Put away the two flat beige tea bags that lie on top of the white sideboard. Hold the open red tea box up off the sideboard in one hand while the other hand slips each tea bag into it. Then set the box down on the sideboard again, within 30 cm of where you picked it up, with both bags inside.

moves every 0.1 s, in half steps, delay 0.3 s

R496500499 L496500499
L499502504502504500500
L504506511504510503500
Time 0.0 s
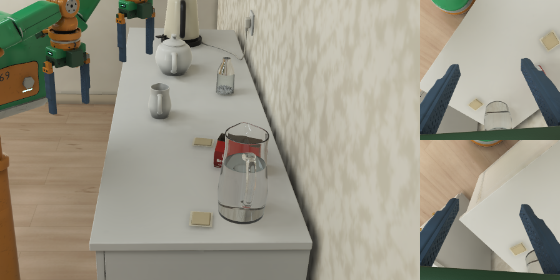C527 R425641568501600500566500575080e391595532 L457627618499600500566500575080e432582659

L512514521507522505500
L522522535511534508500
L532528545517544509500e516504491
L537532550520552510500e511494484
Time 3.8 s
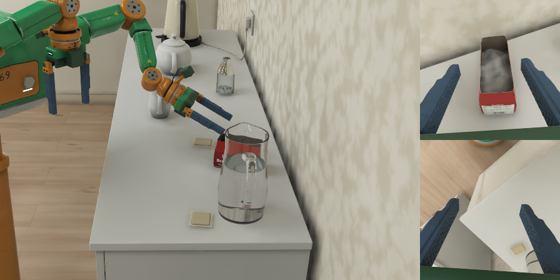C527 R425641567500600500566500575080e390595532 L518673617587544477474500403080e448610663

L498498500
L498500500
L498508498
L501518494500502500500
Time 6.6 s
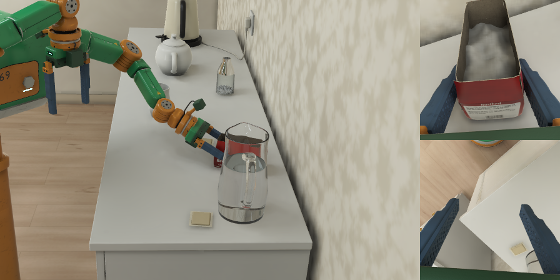C527 R425641567500600500566500575080e390595532 L526695613586544474471500404068e445640660

hold
hold
hold
hold
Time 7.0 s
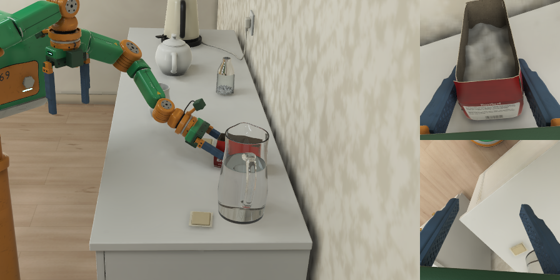C527 R425641568500600500566500575080e390595532 L526695613586544475472500404066e445640660

L498500500e494512501
Le485522501
L496500499e484522501
Le486518499
R500504498504506503500 L496494499
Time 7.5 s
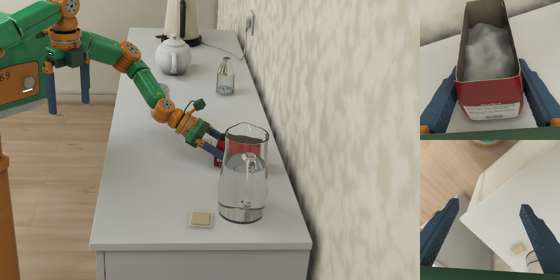C527 R425641567500600500566500575080e390595532 L526695613586544475472500404066e444643660

R501510496509514508500e502502500 L496484499
R503516494516526513500e501504496 L494470499500502500500
R508518491521536516500 L489462496500506498500
R510522490527544517500 L478462490500514498500
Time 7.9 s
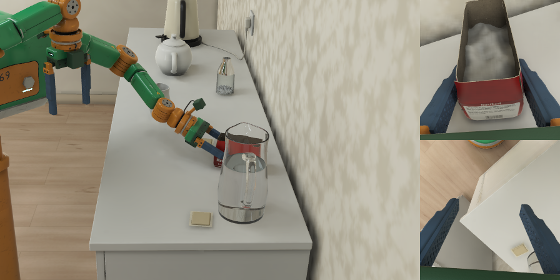C527 R426642567497600503569500572080e391596532 L526693613586544475472500404065e442643661

R512526490531548518500 L469468484500520498500
R516526491533550517500 L457480478500528498500e494460521
R520526490536552513500 L446490473500534500500
R520526490537550509500 L443494471500536502500
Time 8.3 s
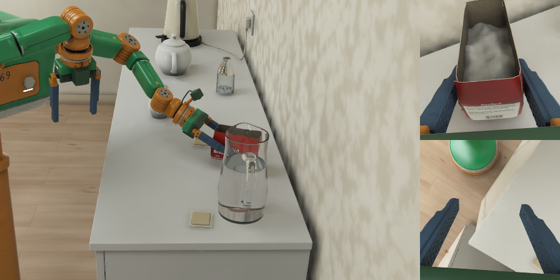C527 R429647565488596526589499547080e391602528 L522686611584544467463500407065e444633665

R522524490537550507500 L442494473500536500500
R524522490538550503500 L443494477500536500500
R525522488537552497500 L445494479500536500500
R527522487538552493500 L447494478500536500500
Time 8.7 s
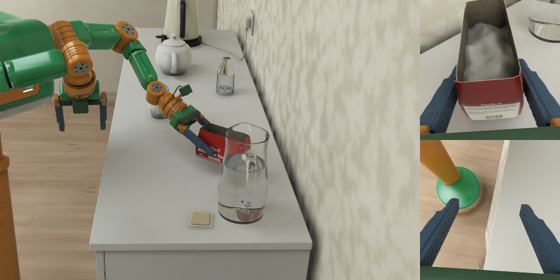C527 R434653563495583556600499509080e387612519 L511685605572544447440500420065e439630670

R530522483538550491500 L448494476500534500500
R530522481537550487500 L450494474498534500500
R530520481534550484500 L452494474498536500500
R528516483530546483500 L452494474500536500500
